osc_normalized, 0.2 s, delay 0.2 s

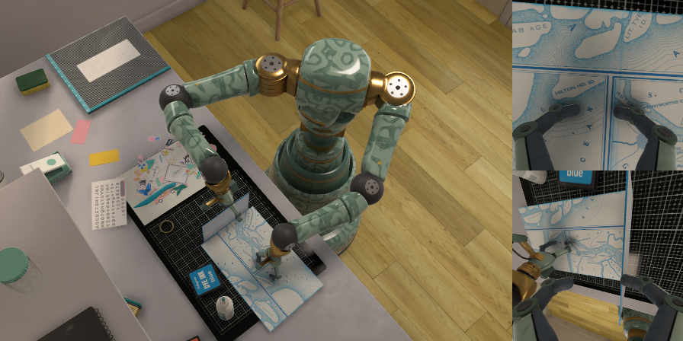R 429 -205 127, 21 27 -94, -59 -73 -34, 42, tips 0 -28 85, 0 26 84. L 527 -95 5, 27 -22 -94, -64 -77 0, 30, tips 0 20 85, 0 -21 85. Camera 963 -39 1364, -48 -9 -87, -19 98 0

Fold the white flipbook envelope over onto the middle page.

[0.006, 0.003, 0.007, 0.000, 0.000, 0.000, -0.11, 0.000, 0.000, 0.000, 0.000, 0.009, 0.005, -0.002, -0.007, 0.019, 0.000, 0.000, 0.000, 0.39, 0.000, 0.000, 0.000, 0.000, 0.000, 0.000]
